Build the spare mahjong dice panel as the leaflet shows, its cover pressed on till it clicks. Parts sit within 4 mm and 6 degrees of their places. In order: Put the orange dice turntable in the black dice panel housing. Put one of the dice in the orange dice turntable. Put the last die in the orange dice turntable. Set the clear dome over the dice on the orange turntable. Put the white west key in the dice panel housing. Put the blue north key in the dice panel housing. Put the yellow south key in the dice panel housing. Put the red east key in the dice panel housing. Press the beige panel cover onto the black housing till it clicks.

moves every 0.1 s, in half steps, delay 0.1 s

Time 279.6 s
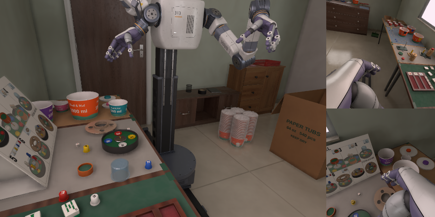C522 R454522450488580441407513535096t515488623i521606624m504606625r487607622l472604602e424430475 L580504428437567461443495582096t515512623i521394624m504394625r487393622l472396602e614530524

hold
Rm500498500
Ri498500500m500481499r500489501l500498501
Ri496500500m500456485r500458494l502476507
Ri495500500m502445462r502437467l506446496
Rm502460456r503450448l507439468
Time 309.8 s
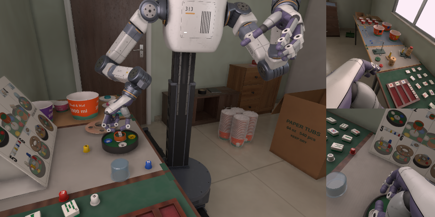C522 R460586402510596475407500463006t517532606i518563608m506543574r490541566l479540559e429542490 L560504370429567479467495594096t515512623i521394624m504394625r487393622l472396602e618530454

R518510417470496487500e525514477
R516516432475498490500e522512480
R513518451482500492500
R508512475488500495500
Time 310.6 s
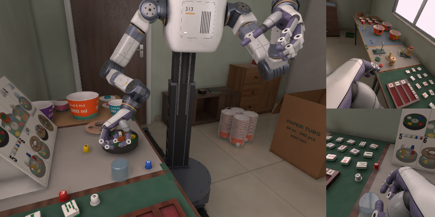C522 R465589378522584450408500461006t517532606i518563608m506543574r490541566l479540559e436546484 L560504370429567479467495594096t515512623i521394624m504394625r487393622l472396602e618530454

Rt501497504i499504505
Rt500486514i497517515
Rt500470518i497532516
Rt500464512i499535508
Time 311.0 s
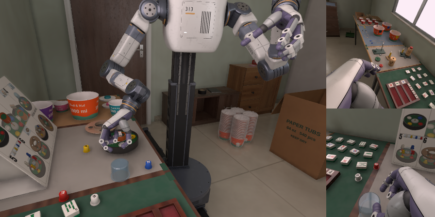C522 R465589378521584450408500461021t518523616i515575620m506543574r490541566l479540559e436546484 L560504370429567479467495594096t515512623i521394624m504394625r487393622l472396602e618530454

Rt499471502
Rt498485498i501510498
hold
hold
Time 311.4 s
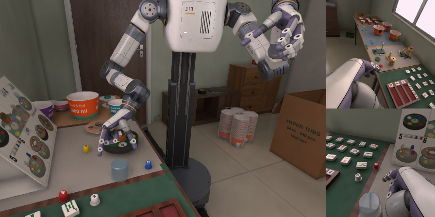C522 R465589378521584450408500461070t516489623i515604624m506543574r490541566l479540559e436546484 L560504370429567479467495594096t515512623i521394624m504394625r487393622l472396602e618530454

Ri500501500
R501504498t500511501i500489502
R503516489
R505528480t499513501
R507536478t499505500i500495500
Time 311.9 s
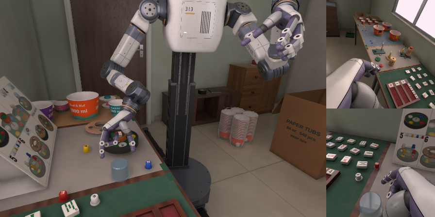C522 R466591377521584450408500461056t516498624i515595626m506543574r490541566l479540559e437546484 L560504370429567479467495594096t515512623i521394624m504394625r487393622l472396602e618530454

R506536482t500504500i500496500
R505528488t500504500i500496500r500500499
R502520493t500501500i500499500r500499500
R500512498t500505500i500496500
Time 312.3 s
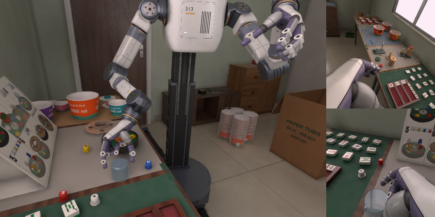C522 R467598373522584450408500461048t515504624i515590626m506543574r490541566l479540559e441548481 L560504370429567479467495594096t515512623i521394624m504394625r487393622l472396602e618530454

R500506500i500496500
Rt500504500i500496500
Rt500504500i500496500
Rt500504500i500496500
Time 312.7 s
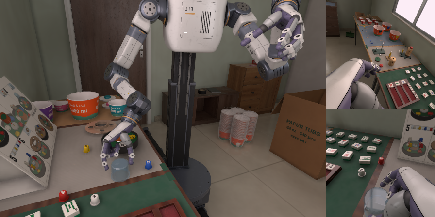C522 R467599373521584450408500461041t515508624i515586626m506543574r490540566l479540559e442549481 L560504370429567479467495594096t515512623i521394624m504394625r487393622l472396602e618530454

Ri500496500
Rt500503500i500495500
Rt500503500i500495500
Rt500499500i499500500
Rt500503500i500497500r500501499
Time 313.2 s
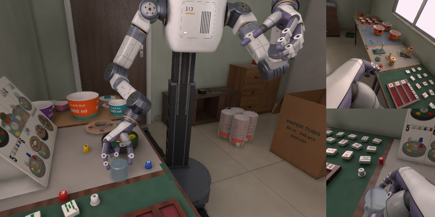C522 R467599373521584450408500461036t515511625i515581626m506543574r490540566l479540559e442549481 L560504370429567479467495594096t515512623i521394624m504394625r487393622l472396602e618530454

Rt501507499i501493499m500500497r500500497l500500498
R500502500
Rt500508499i500492499m500500497r500500497l501500497
Rm500500497r500500497
Rt500508500m500500497r500500497l501501498
Ri501493500m500500497r500500497l500500498
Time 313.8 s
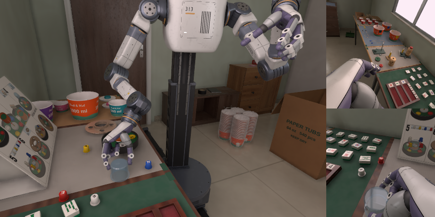C522 R467599373521584450408500461034t515512624i515580625m506544570r490540562l479540556e442549481 L560504370429567479467495594096t515512623i521394624m504394625r487393622l472396602e618530454

R500492502
R499468504m500500497r500501498l500500498e484490500
R497442513500498500500
R492424533
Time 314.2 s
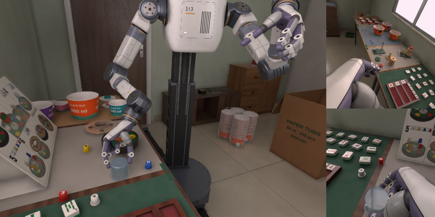C522 R467596374522584450408500461034t515513624i515580626m506544567r490540560l479540554e441548481 L560504370429567479467495594096t515512623i521394624m504394625r487393622l472396602e618530454

R487424557i501492499m500501499r500501499l500501499
R481442579e448474554
R479466596e443468570
R477486605r500501499e446464580
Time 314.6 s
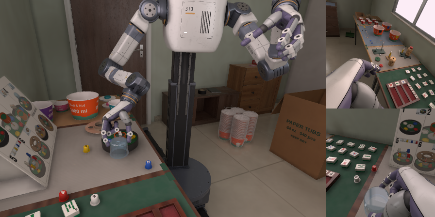C522 R464582384522584450408500460034t515512624i515580625m506544565r490541558l478541552e432544489 L560504370429567479467495594096t515512623i521394624m504394625r487393622l472396602e618530454

R477496605e453462584
R477504607500500502500e457456585
R479508598e464454579
R483514581e475460564
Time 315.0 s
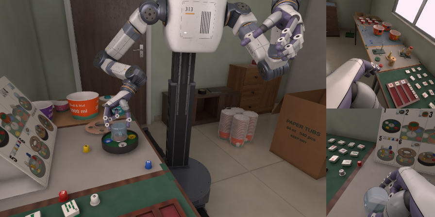C522 R460580406522584450408500460035t515512624i515580625m506545565r490542558l478541552e422536506 L560504370429567479467495594096t515512623i521394624m504394625r487393622l472396602e618530454

R487518557
R493512529
hold
hold
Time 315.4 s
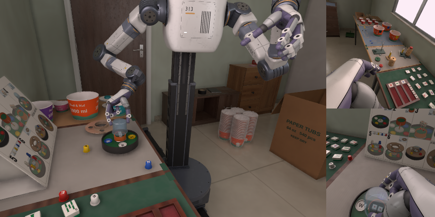C522 R457583419521584450408499460035t515512624i515580625m506545565r490542557l478541552e418529516 L560504370429567479467495594096t515512623i521394624m504394625r487393622l472396602e618530454

hold
R500516500
R500530500
R500538500
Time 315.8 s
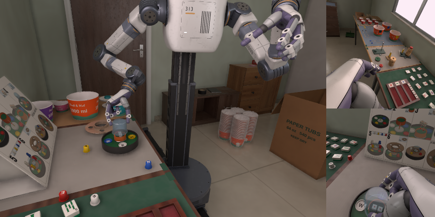C522 R457584419521584450408499460035t515512624i515580625m506545565r490542557l478541552e419530517 L560504370429567479467495594096t515512623i521394624m504394625r487393622l472396602e618530454

R500534500
R500526500
R500518500e501502498
R500510500
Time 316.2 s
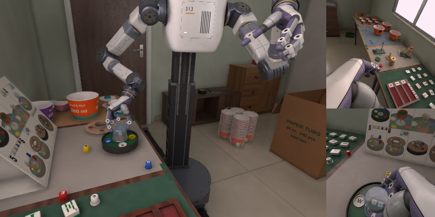C522 R457591419521584450408499460035t515512624i515580625m506545565r490542557l478541552e421533518 L560504370429567479467495594096t515512623i521394624m504394625r487393622l472396602e618530454

hold
hold
R500502500t500504500i500496500
R500504500t499500500i500499500
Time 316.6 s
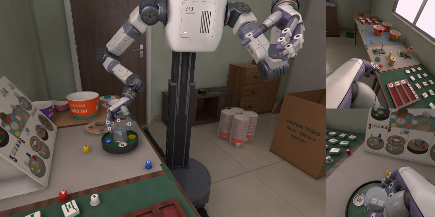C522 R457592419521584450408499460035t515512625i515580625m506545565r490542557l478541552e421532517 L560504370429567479467495594096t515512623i521394624m504394625r487393622l472396602e618530454

Rt499498500i500502500
Rt499496500i500504500
Rt500494500i500507500m500499502r500500502l500500502
Rm500499505l500500503
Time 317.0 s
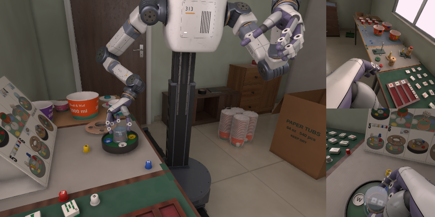C522 R457592419521584450408499460037t515511625i515581625m506545565r490542557l478541552e421533517 L560504370429567479467495594096t515512623i521394624m504394625r487393622l472396602e618530454

Rt500498500m500499507r500497504l500500503
Rm500500506r500497504l501498505
R500496500m500500504l501498503
R501474496502496501500m500500503r500500502l501499503
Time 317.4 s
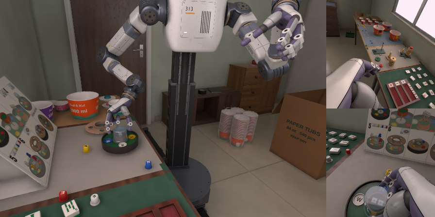C522 R457593419521584450408499460044t515506625i515588625m506543570r490540561l478541555e421533517 L560504370429567479467495594096t515512623i521394624m504394625r487393622l472396602e618530454

R501454487505492505500r500500502
R500450461509484510500
R500462432514478515500t500505500i499494500r500501502l500500501e476490419
R500476409517474518500t500511500i499488500e485496401
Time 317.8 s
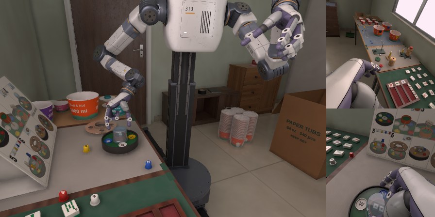C522 R457585416521586454411498455044t515506625i515588625m506543574r490539565l479539559e418530513 L560504370429567479467495594096t515512623i521394624m504394625r487393622l472396602e618530454

R501490403517472520500i500488500e498502402
R503496404517472520500t500510500i500488500e510506407
R503498406517472518500t500509500i500495500e515506412
R503498406517474518500t500499500i500499500e522506414
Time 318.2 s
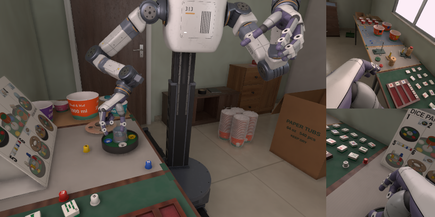C522 R457583400517593467420493440029t515516625i515576625m506543574r490540566l479539560e417531493 L560504370429568479467495594096t515512623i521394624m504394625r487393622l472396602e618530454

R503498404517474518500t501503499i501493499m500500499r500500499l500500499e526504415
R503498404515472519500t500503500i500497500m500501500r499500500l500499500e531502416
R502498403515472519500t500505499i500496499l500500499e534498415
R503498404517472518500t500502500i500501500m500500501r500500501l500500501
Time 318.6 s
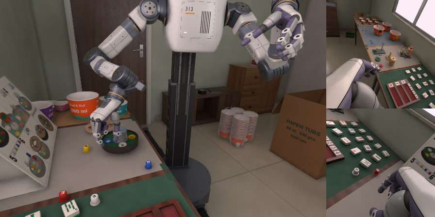C522 R457582378508598483437492423019t515522624i515569625m506543574r490540565l479539559e422531475 L560504370429568479467495594096t515512623i521394624m504394625r487393622l472396602e618530454

R503498406517474518500i500501500
R503504406515474519500
R504512408515472519500
R502532419516472521500
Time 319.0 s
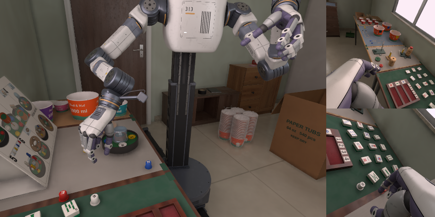C522 R457583359497600496454495412018t515524624i515570625m506543575r490540566l478539560e431530457 L560504370429567479467495594096t515512623i521394624m504394625r487393622l472396602e618530454

R502550435515474519500
R501562463510482514500
R500558484504492507500
R500538498
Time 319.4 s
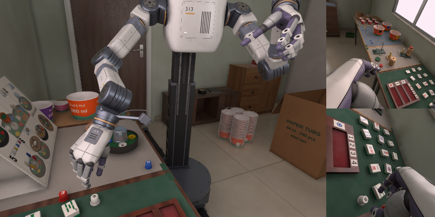C522 R457591345484599505470501405018t515524624i515570625m506543575r490540566l478539560e444528444 L560504370429567479467495594096t515512623i521394624m504394625r487393622l472396602e618530454

hold
hold
hold
R497522497500498500500
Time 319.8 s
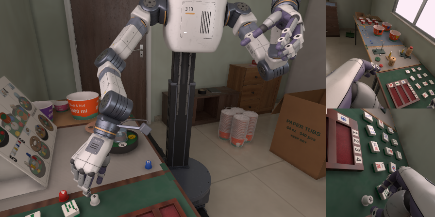C522 R457596345483598506471500404018t515524624i515570625m506543575r490540566l478539560e446529443 L560504370429567479467495594096t515512623i521394624m504394625r487393622l472396602e618530454

R495540495
R495542497
R498528499498500499500t500504500i500496500
R500518500
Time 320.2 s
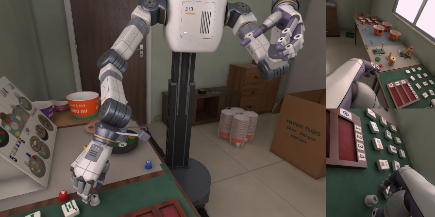C522 R456602344483598506472501404018t515524624i515570625m506543575r490540566l478539560e449530442 L560504370429567479467495594096t515512623i521394624m504394625r487393622l472396602e618530454

R498510500t500504500i500496500
Rt500504500i500496500
Rt500504500i500496500
Rt500504500i500496500
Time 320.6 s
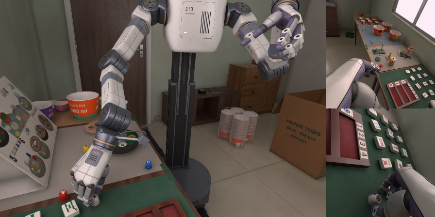C522 R456605344484599505472500404011t515528624i516565625m506543574r490540566l478539560e450531442 L560504370429567479467495594096t515512623i521394624m504394625r487393622l472396602e618530454

Rt500504500i500496500
Rt500500499i500499500
Rt500504499i500495499m500500498r500501498l501500498
Rm500500497r500500497l501500497
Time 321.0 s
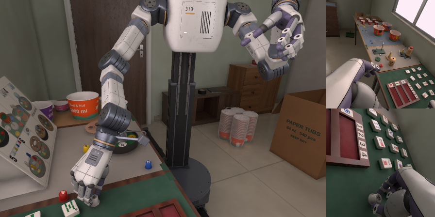C522 R456604344484599504472500404007t515531624i515563626m506543574r490540566l478539560e450531442 L560504370429567479467495594096t515512623i521394624m504394625r487393622l472396602e618530454

Rt500505499m500500497r500500497
R500496502t501506499i501495499m500500497r500500497l500500497
R502476508500502502500m500500497r500500497
R500452518500506500500t500506499i501494498m500500497l500501498e464492513
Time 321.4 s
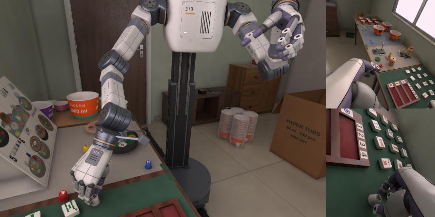C522 R456604345484599505471500404006t515531624i515562626m506543571r490540562l479539556e450531442 L560504370429567479467495594096t515512623i521394624m504394625r487393622l472396602e618530454

R503442547500512500500m500500497r500501498l500501498e446496532
R507446577500518500500e437502547
R510466598502520500500
R510482605502522500500
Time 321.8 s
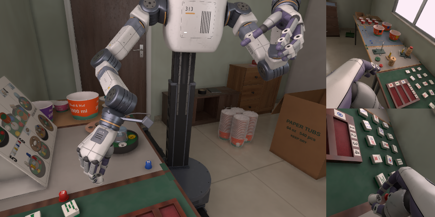C522 R457593356484599505462499407006t515531625i516561625m506544567r490541560l479540554e440531449 L560504370429567479467495594096t515512623i521394624m504394625r487393622l472396602e618530454

R511496609502522500500t501506498m500501499r499501499
R511500609502522500500
R509502609502520501500
R511502611502520501500
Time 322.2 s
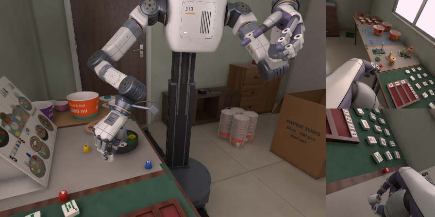C522 R460591378485599508449500414007t515531624i516561625m506544566r490542559l478540554e431533462 L560504370429567479467495594096t515512623i521394624m504394625r487393622l472396602e618530454

R511504609502522500500e476506551
R510508605502522500500e479504549
R507516587502518500500
R506520565502514500500
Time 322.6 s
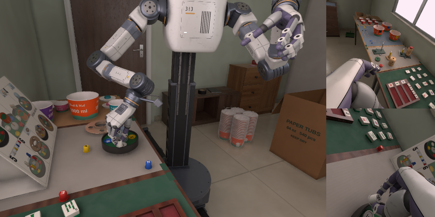C522 R462592400486598511437500422007t515531624i516561625m506545566r490542559l478540554e426535473 L560504370429567479467495594096t515512623i521394624m504394625r487393622l472396602e618530454

R504514534
R503506512
hold
hold
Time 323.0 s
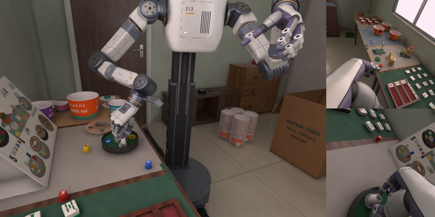C522 R463595407487598512433500425007t515531624i516561625m506545566r490542559l478540554e426536478 L560504370429567479467495594096t515512623i521394624m504394625r487393622l472396602e618530454

R496504501
R495508503
R495514503
R498516500t500505499i500496499
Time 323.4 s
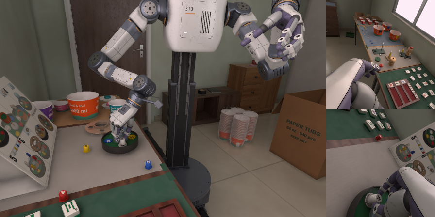C522 R462596407487598512433500425007t515531624i516561625m506545566r490542559l478540554e426536478 L560504370429567479467495594096t515512623i521394624m504394625r487393622l472396602e618530454

R500512500t500502500i500499500
Rt500499500i500501500
Rt500497500i500503500
R498502500t500495500i500505500
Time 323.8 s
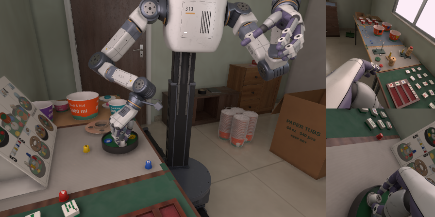C522 R462598407487598512434500425009t515530624i515562625m506545566r490542559l478540554e426537478 L561504370429567479467495594096t515512623i521394624m504394625r487393622l472396602e618530454

Rt500494500i500507500m500500502r500500502l500500502
Rt500496500r500500503l500500503
Rm500500502r500501503
Rm500500502r500500502
